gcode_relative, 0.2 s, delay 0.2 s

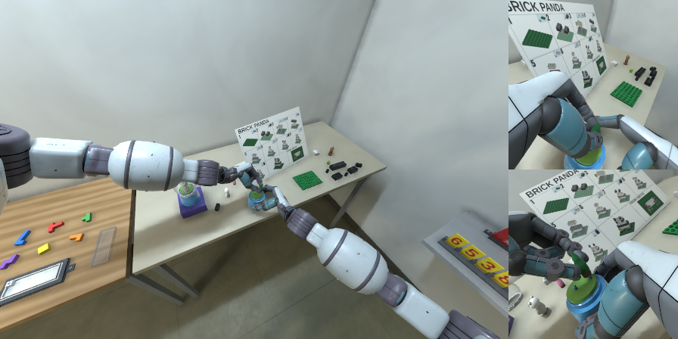R 619 12 35, 23 83 -50, 96 -26 0, 72, tips 22 10 153, 30 101 155, 6 104 155. L 628 9 111, -15 -63 -76, -98 20 2, 2, tips 22 -43 153, 24 -74 154, 9 -56 78. Head 3 45. Camera 156 4 691, 71 4 -71, 5 -100 0

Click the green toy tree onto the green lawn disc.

T1 G91 G1 X0.0 Y-0.1 Z0.0 A0.0 B0.0 C0.0 S56.9
T2 G91 G1 X0.0 Y0.0 Z-4.5 A0.0 B0.0 C0.0 S0.0
